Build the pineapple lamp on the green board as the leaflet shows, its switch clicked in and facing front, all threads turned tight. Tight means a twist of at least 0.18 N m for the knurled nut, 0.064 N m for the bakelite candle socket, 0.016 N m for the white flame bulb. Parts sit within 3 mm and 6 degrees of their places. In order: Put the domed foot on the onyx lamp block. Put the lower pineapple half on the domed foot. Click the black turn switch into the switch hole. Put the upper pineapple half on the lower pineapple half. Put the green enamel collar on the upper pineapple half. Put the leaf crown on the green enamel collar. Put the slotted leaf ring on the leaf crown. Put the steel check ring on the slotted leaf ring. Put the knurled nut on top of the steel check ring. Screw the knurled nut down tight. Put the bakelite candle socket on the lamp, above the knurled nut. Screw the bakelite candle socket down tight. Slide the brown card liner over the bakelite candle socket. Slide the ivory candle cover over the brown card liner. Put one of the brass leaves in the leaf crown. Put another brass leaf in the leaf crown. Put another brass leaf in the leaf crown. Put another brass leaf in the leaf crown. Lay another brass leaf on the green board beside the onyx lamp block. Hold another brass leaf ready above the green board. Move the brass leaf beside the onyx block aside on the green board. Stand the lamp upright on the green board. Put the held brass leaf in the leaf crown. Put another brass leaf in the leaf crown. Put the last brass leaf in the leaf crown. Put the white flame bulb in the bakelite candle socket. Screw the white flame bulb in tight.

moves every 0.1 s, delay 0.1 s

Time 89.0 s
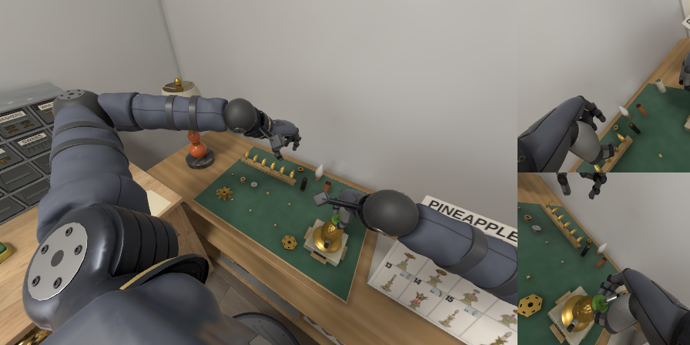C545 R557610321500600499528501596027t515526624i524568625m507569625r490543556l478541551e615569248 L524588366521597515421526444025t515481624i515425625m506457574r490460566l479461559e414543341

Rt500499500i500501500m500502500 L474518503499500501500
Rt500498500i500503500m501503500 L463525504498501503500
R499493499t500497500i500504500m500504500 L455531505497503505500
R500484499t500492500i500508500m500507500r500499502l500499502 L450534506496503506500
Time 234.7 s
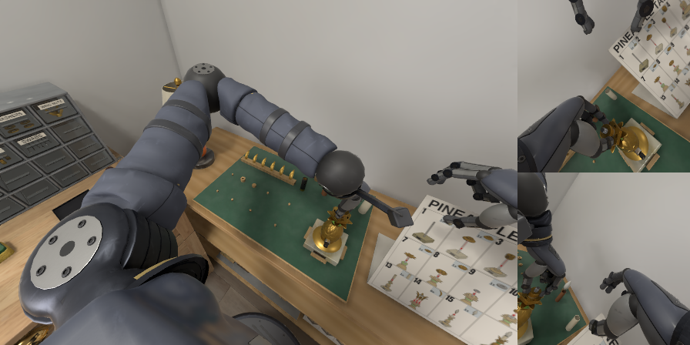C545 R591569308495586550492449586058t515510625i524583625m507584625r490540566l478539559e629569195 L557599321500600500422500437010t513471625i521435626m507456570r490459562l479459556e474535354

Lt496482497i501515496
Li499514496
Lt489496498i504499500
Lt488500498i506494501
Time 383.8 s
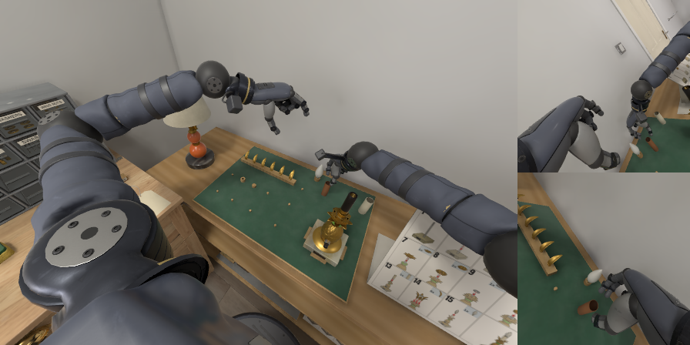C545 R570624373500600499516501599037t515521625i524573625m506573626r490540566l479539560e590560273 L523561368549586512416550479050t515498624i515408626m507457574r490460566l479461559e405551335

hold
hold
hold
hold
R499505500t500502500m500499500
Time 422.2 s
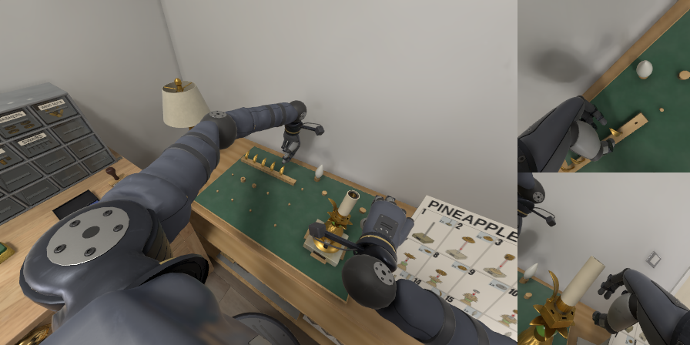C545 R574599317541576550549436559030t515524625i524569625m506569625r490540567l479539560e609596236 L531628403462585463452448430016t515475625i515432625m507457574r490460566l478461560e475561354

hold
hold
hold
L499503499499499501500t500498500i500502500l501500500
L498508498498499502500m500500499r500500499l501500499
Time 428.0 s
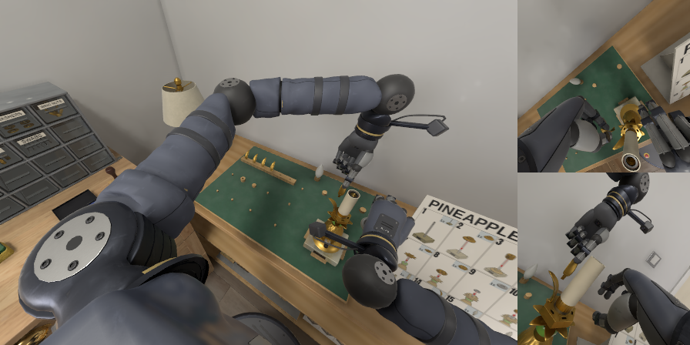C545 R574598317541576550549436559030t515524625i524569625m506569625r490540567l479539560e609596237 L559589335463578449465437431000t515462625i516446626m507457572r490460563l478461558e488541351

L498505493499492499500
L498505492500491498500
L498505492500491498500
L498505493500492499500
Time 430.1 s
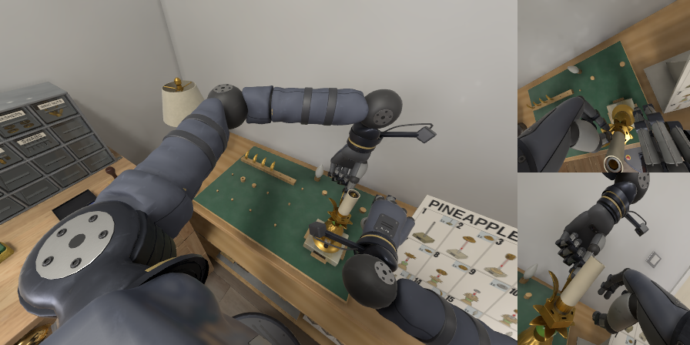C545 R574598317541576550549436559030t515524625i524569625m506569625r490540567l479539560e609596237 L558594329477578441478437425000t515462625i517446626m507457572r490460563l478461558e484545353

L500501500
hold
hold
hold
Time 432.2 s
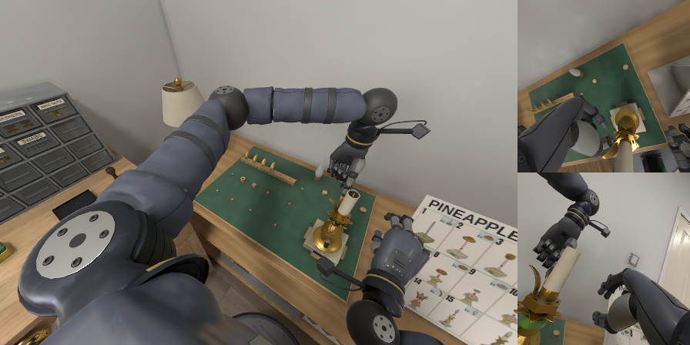C545 R577599308543553573545417533030t515524625i524569625m506569625r490540567l479539560e613600220 L560594336477578441478437425010t515472624i516437626m507457573r490460564l478461558e484545353

R502501493504499498500 L482509551502505500500m500500501e484500504
R501500496502500499500 L475516554503506500500t500497501
L473520553503508500500
L472521552504509499500
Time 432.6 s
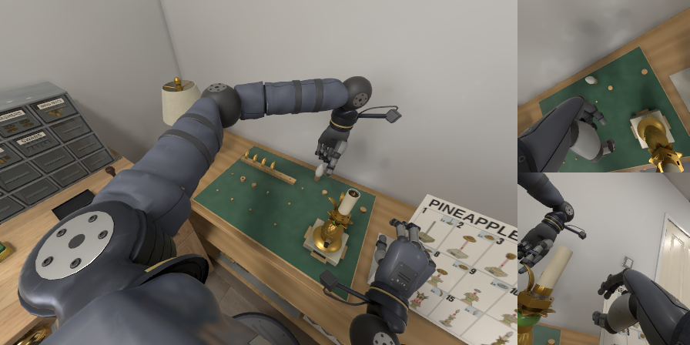C545 R578599305544545577542413526030t515524625i524569625m506569625r490540567l479539560e614600216 L553597357473579445473439425017t515476624i515432626m507457574r490460566l479461559e479545354

L472522551504508499500
L472521551504508499500e485506502
L472521551504508500500
L472521551504509499500
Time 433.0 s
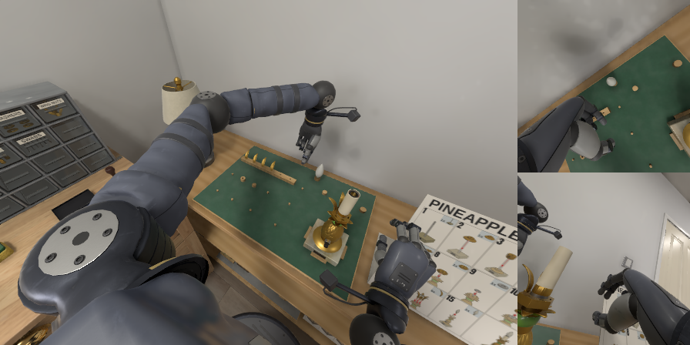C545 R578599305545545577542413526030t515524625i524569625m506569625r490540567l479539560e614600216 L541606380468582453463443427016t515475625i515432626m507457574r490460566l479461559e472550355

L472523550504508499500
L472524547504507499500
L474526541503506499500
L480527527
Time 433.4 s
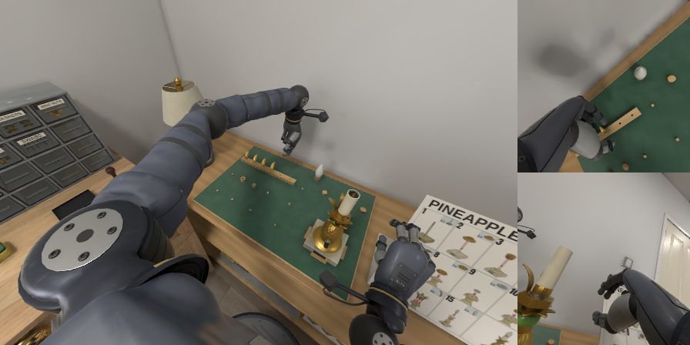C545 R578599305544545577542413526030t515524625i524569625m506569625r490540567l479539560e614600216 L528616402463584461454447429016t515475625i515432626m507457574r490460566l479461559e471555355

L486527513
L492521503501501500500
L496513499
L499505498
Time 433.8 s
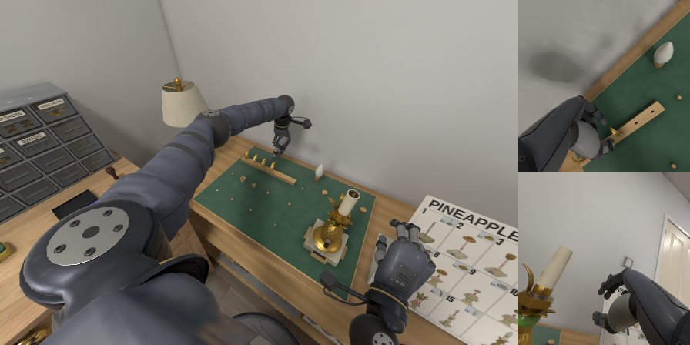C545 R578599305544545577543413526030t515524625i524569625m506569625r490540567l479539560e614600216 L521627409462585463451448430016t515475625i515432626m507457574r490460566l479461559e471561355

hold
L500500499
hold
hold
L499504499499499501500t500497499i500503499
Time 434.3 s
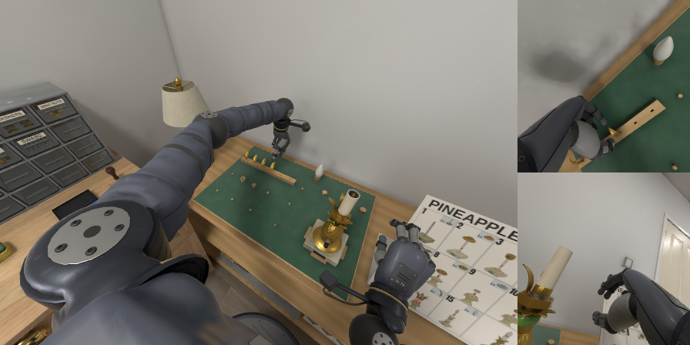C545 R578599305544545577542413526030t515524625i524569625m506569625r490540567l479539560e614600216 L521629409462585464451449430016t515475625i515432626m507457574r490460566l479461559e470561355

L497509498498498501500m500500499r500500499l500500499e505501500
L496514497497499501500m499500500r500500501l500500501
L496516497498499502500t500499500i500501500m500500499r500500499l500500499
L497513497m500500499
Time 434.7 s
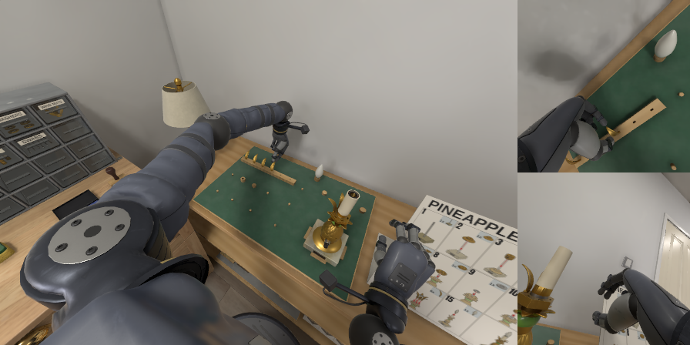C545 R578599305544545577543413526030t515524625i524569625m506569625r490540567l479539560e614600216 L519633408462584461453446430012t515472624i515434625m506457574r490460565l479461559e472563355

L498508498499500500500m500500498r500500498
Ll500500499
L499501499500500500500
hold
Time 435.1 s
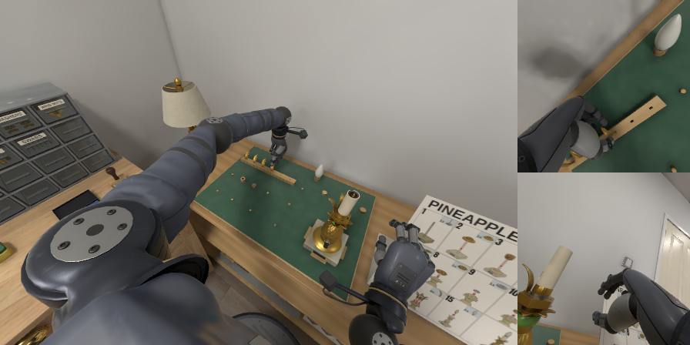C545 R578599305544545577542413526030t515524625i524569625m506569625r490540567l479539560e614600216 L519637407461583459454444431011t515472624i515435625m506457572r490460564l479461558e472565354

hold
Lt500498500i500501500m500500503r500500502l500500502
Lt500496500i500503500
hold
Lt500497500i500503500
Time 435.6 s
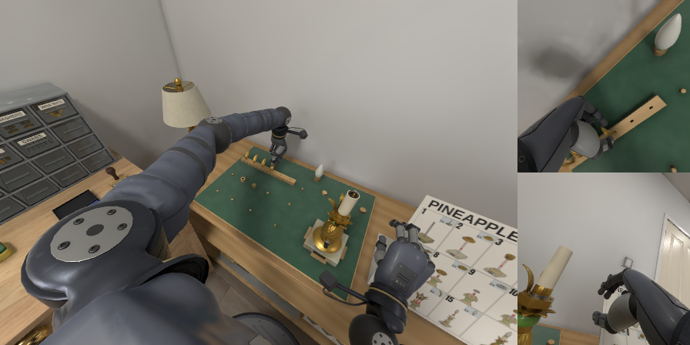C545 R578599305544545577542413526030t515524625i524569625m506569625r490540567l479539560e614600216 L518637407461583459454444431009t515470624i516436625m506457574r490460565l478461559e472565354

Lt500497500i500503500
Li500503500
Lt499497500i500503500
Lt499497500i500503500
Lt499497500i500504500
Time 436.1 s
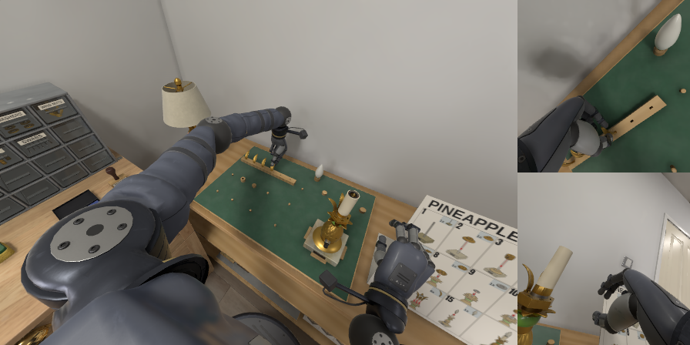C545 R578599305545545577542413526030t515524625i524569625m506569625r490540567l479539560e614600216 L518637407461583459454444431002t515466624i516440625m506457575r490460566l478461559e472565354

Lt500497500
Lt500501500i500504500
Li500504500
Li500504500
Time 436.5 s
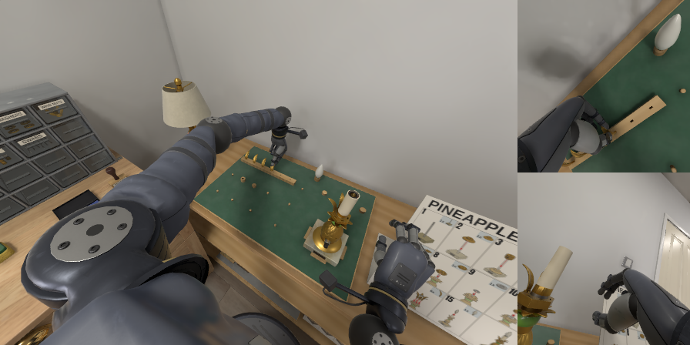C545 R578599305545545577542413526030t515524625i524569625m506569625r490540567l479539560e614600216 L518637407461583459454444431000t515464624i516444625m506457575r490460566l478461559e472565354

Lt500499500
Lt500497499i500501499m500500498r500500499l501500499
Li500501499
Lt500496499m500500498r500500498l500500498
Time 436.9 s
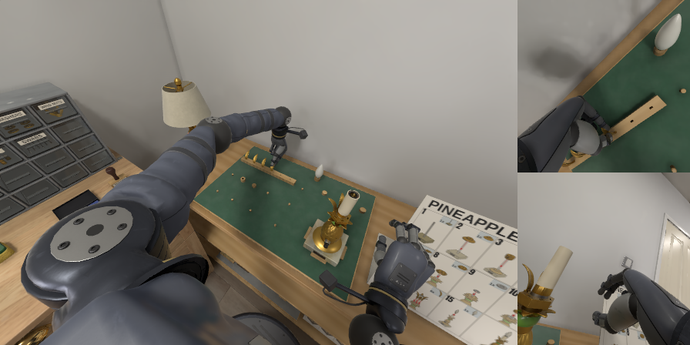C545 R578599305545545577542413526030t515524625i524569625m506569625r490540567l479539560e614600216 L518637407461583459454444431000t515465624i516447625m506457574r490460566l479461559e472565354

Lt500498500m500500498
Ll500500499
hold
L500499500t501498500
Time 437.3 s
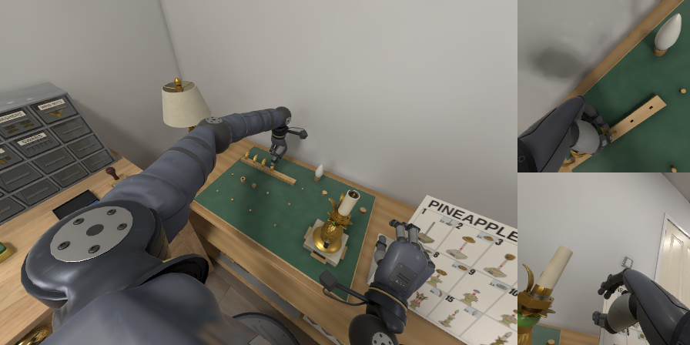C545 R578599305544545577542413526030t515524625i524569625m506569625r490540567l479539560e614600216 L518637407461583459454444431000t515464624i516446625m506457571r490460564l479461557e472565354

L501495501
L502488501
L506479496
L511471489
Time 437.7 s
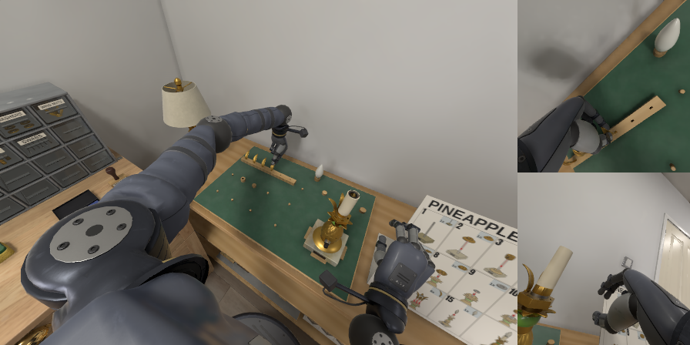C545 R578599305545545577542413526030t515524625i524569625m506569625r490540567l479539560e614600216 L519634407461583459454444431000t515464625i516446625m506457571r490460564l479461557e472564354

R500500499 L520467475500502500500
L528467461499503501500t500498499e494481502
L532468453498504501500e502482502
L534470451498505502500e507485499
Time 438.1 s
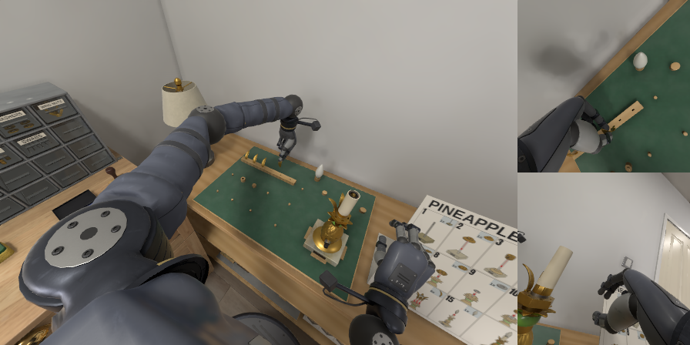C545 R578599305544545577542413526030t515524625i524569625m506569625r490540567l479539560e614600216 L527621397460583461452444432000t515463624i516446625m506457571r490460564l479461557e469556356

L535472450498505502500e513487498
L534473450497505501500e518486497
L534473450497505501500
L534473450498505502500
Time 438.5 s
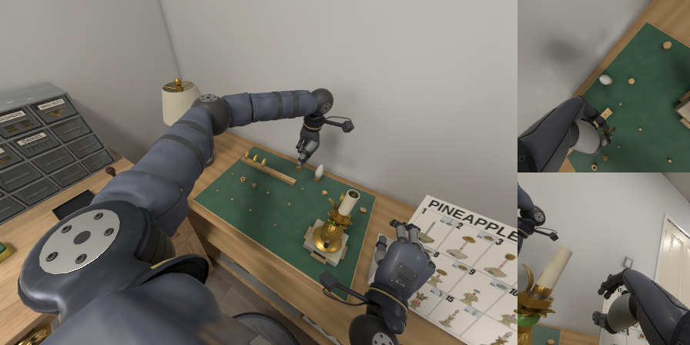C545 R578599305545545577542413526030t515524625i524569625m506569625r490540567l479539560e614600216 L541608376456581462449442437000t515463624i516446625m506457571r490460564l479461557e474550355

L534472450498505502500
L534472450498505501500
L534473450498505501500
R500500500 L533474451498505501500e535485485
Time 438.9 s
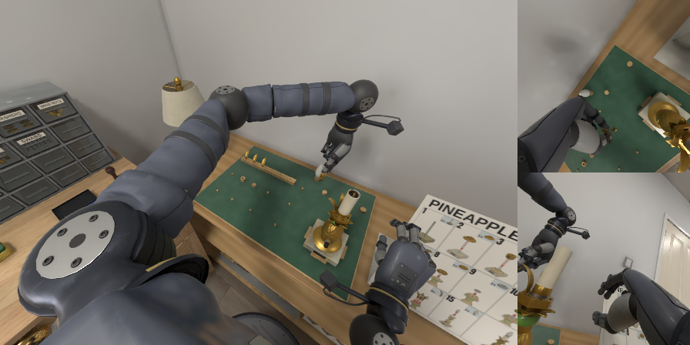C545 R578599305545545577542413526030t515524625i524569625m506569625r490540567l479539560e614600216 L556596354451579463445439442000t515463624i516446625m506457571r490460564l479461557e486545352

L529479454499504501500e533484484
L524486458499503501500
L515498467
L506508477
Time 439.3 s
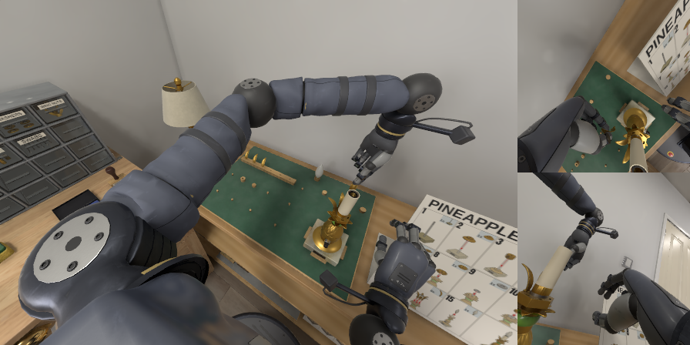C545 R578599305545545577543413526030t515524625i524569625m506569625r490540567l479539560e614600216 L569587334447578465443437447000t515463624i516446625m506457571r490460564l479461557e500540346

L499512486
L497511494
L498506498
hold
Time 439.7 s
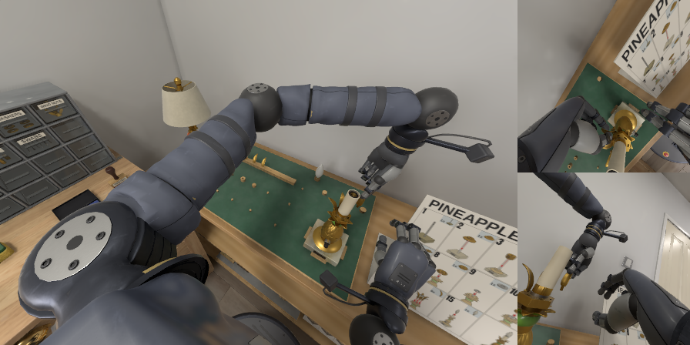C545 R578599305544545577542413526030t515524625i524569625m506569625r490540567l479539560e614600216 L570591327447577465443437447000t515463624i516446625m506457571r490460564l479461557e502542345

hold
hold
hold
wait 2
L498501499500505501500
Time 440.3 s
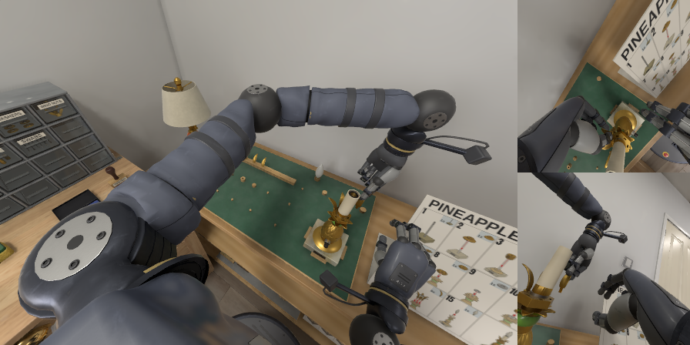C545 R579599305545545577542413526030t515524625i524569625m506569625r490540567l479539560e614600216 L570592327447577465443437447000t515463624i516446625m506457571r490460564l479461557e501542345

L496502497500509502500
L495502495501512503500
L494501494501514504500
L495501494500513504500
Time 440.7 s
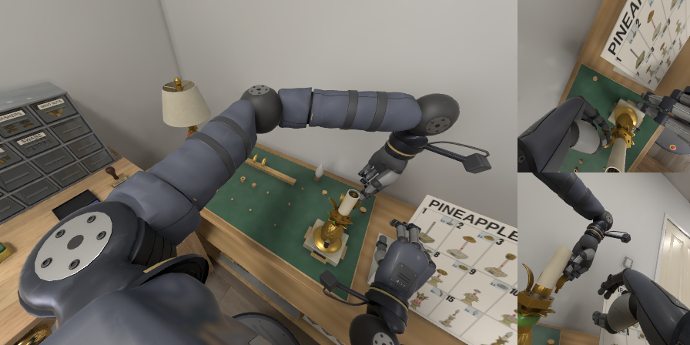C545 R579599305545545577542413526030t515524625i524569625m506569625r490540567l479539560e614600216 L568592326440576474438436455000t515463624i516446625m506457571r490460564l479461557e502542344

L495502495500512503500
L495502496500510502500
L497501497501506501500
L499500499501503501500
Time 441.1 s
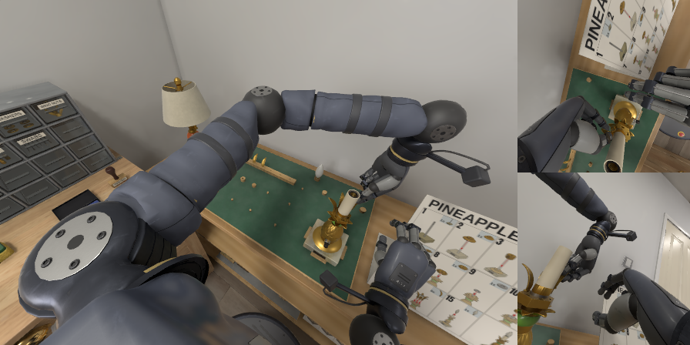C545 R579599305544545577542413526030t515524625i524569625m506569625r490540567l479539560e614600216 L565593324434573484434433466000t515463624i516446625m506457571r490460564l479461557e503543344

hold
L500500500
hold
hold
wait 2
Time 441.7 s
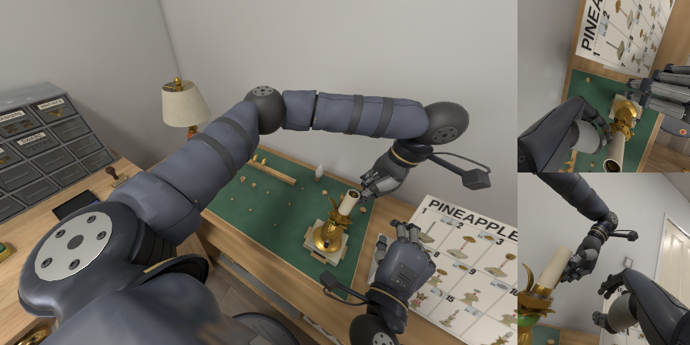C545 R579599305544545577542413526030t515524625i524569625m506569625r490540567l479539560e614600216 L565593324433573486434433466000t515463624i516446625m506457571r490460564l479461557e504543344

L499500499500500499500
L499501498500500498500
L499502499
L499502500
L500503500
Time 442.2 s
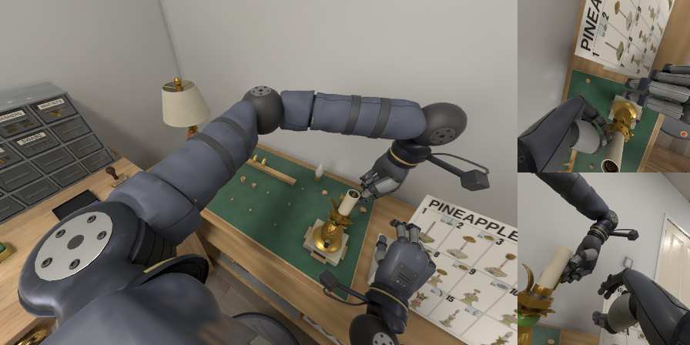C545 R579599305544545577542413526030t515524625i524569625m506569625r490540567l479539560e614600216 L565593324434574486433434466000t515463624i516446625m506457571r490460564l479461557e503543344

L500504500
hold
hold
L500500500
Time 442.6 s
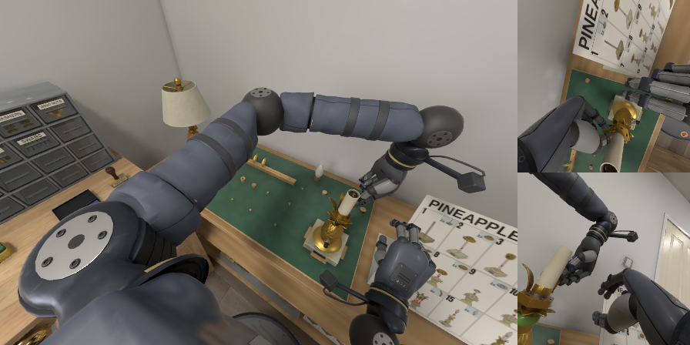C545 R578599305544545577543413526030t515524625i524569625m506569625r490540567l479539560e614600216 L565595324434574486433434466000t515463624i516446625m506457571r490460564l479461557e503544344

hold
hold
hold
hold
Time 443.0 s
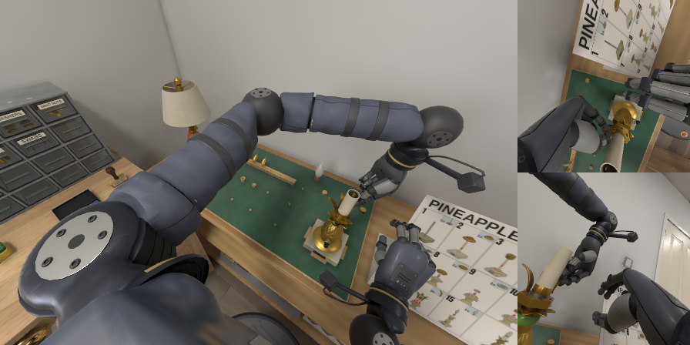C545 R578599305544545577542413526030t515524625i524569625m506569625r490540567l479539560e614600216 L565595324434574486433434466000t515463624i516446625m506457571r490460564l479461557e503544344

L500502500
L500504500
L500505500
L500504500
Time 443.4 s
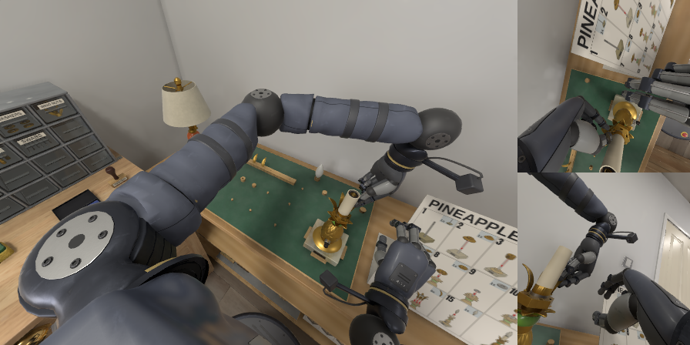C545 R579599305544545577542413526030t515524625i524569625m506569625r490540567l479539560e614600216 L565596324434574486433434466000t515463624i516446625m506457571r490460564l479461557e503544344

hold
Lt499498500
hold
hold
R498505497499499501500 L500501500t500499500
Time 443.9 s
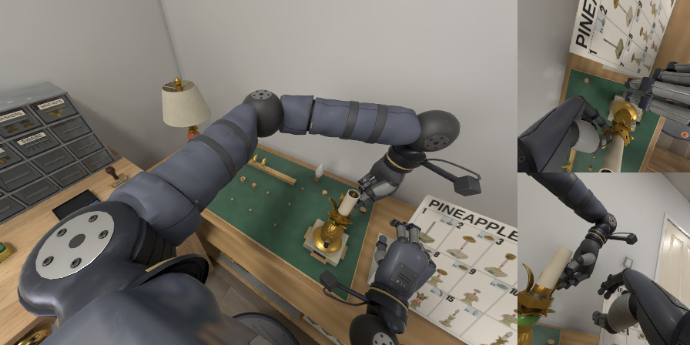C545 R579599305544545577542413526030t515524625i524569625m506569625r490540567l479539560e614600216 L565597324434574486433434466000t514463624i516446625m506457571r490460564l479461557e503545344

R495511494498497502500 L501502501i500501500
R494515492494492505500 L502503501t500501500i500499500
R495516491490487508500 L504502501t500502500i499497500
R495515491486483509500e520473473 L508498502t500502499i499495500
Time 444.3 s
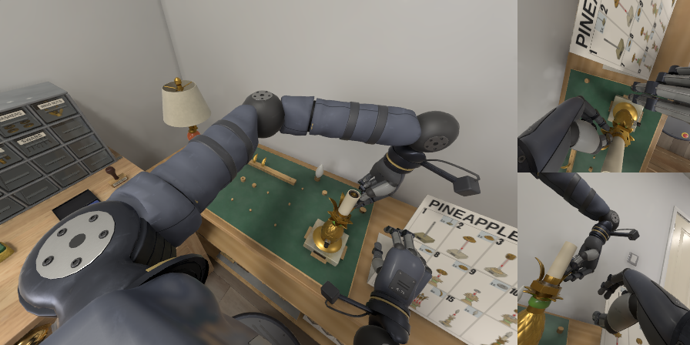C545 R576604302535553577544418536030t515524625i524569625m506569625r490540567l479539560e615600212 L566597324434574486433434466000t514466625i516446625m506457571r490460564l479461557e503545344

R495514492484480509500e522465473 L512494504t500502499i499495500
R495514492482479507500e520462473 L516491509t501508499i499488500m500500501r500500501l500500501
R495515492481479505500e517461476 L515491515t502509499m500500502r500500502l500500502
R495515493480478503500 L502496527500499499500m500500502
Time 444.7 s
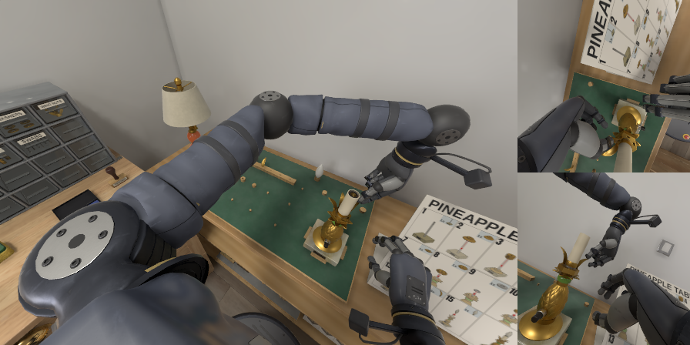C545 R573612298507573568538435566030t515524625i524569625m506569625r490540567l479539560e623587201 L571595327434574486433434467011t514473624i515437625m506457572r490460564l479461558e507544342

R494515494479478501500 L487504539501497499500t501501500m500500502
R493515495480478499500 L474510548502495498500t500498500e471501518
R492515496480477497500 L467513551502493498500i500499500
R492515495481476494500 L464515552502492498500
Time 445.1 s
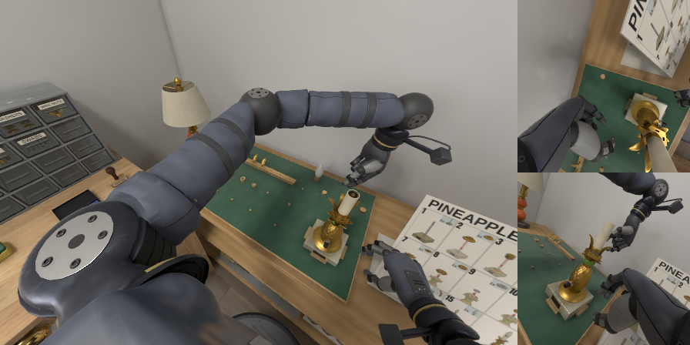C545 R569619294489590542512460591030t515524625i524569625m506569625r490540567l479539560e628571196 L565597345436575484434436462016t515476624i515432625m506457574r490460566l479461559e501544345

R492514494482476492500e506457530 L464516551503491497500
R492515494483477491500 L464516551503491497500
R492515495484478490500 L463516552503491498500
R492515494487481490500 L463516552503491498500
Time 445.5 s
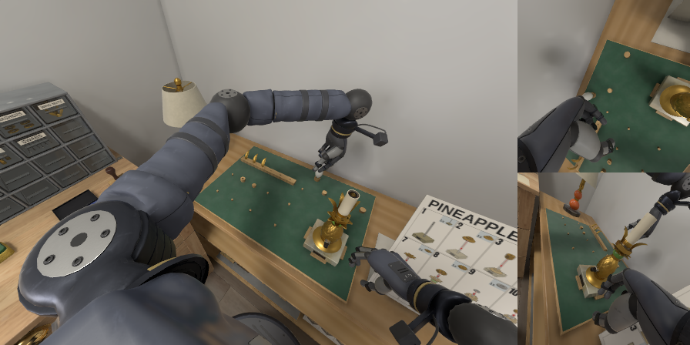C545 R566627291491599513475485596030t515524625i524569625m506569625r490540567l479539560e631555207 L549604367442578478437440451016t515475624i515432625m506457574r490460566l479461559e485547353

R492515493491486492500 L464515551503491498500
R493514493495491495500 L464515550504491498500e478504504
R495510494497496498500 L465515550504491498500e482502504
R497505496 L465515550504491498500
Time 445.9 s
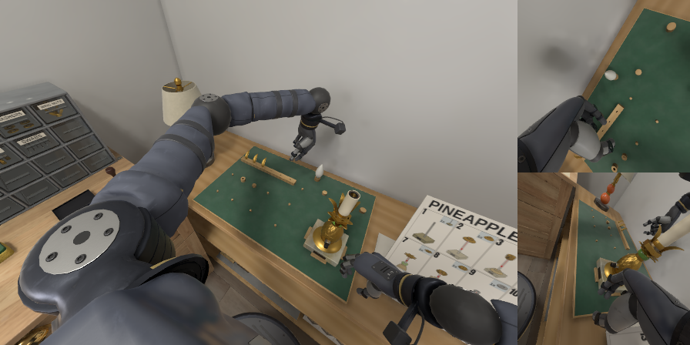C546 R563633288500600501457499590030t515524625i524569625m506569625r490540567l479539560e629546221 L534611389448581474443444440016t515475624i515432625m506457574r490460566l479461559e473551355

R499502499500500500500 L464516550504491499500
L465518547503493499500
L468521540502495499500
L475524527502497500500
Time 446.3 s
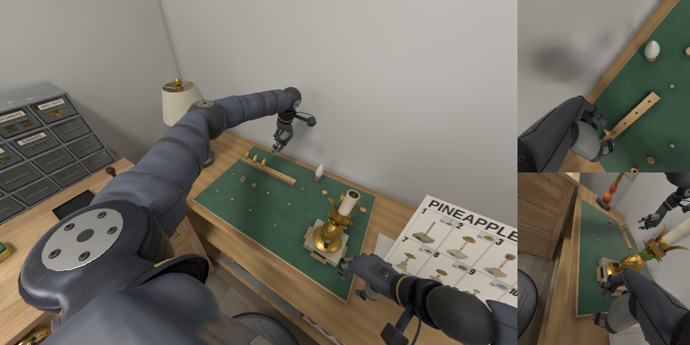C545 R563634287500600500457500590030t515524625i524569625m506569625r490540567l479539560e629546222 L518619410452583471450447431016t515475624i515432625m506457574r490460566l479461559e469555356

L482525514
L489520504
L494512499
L498506498
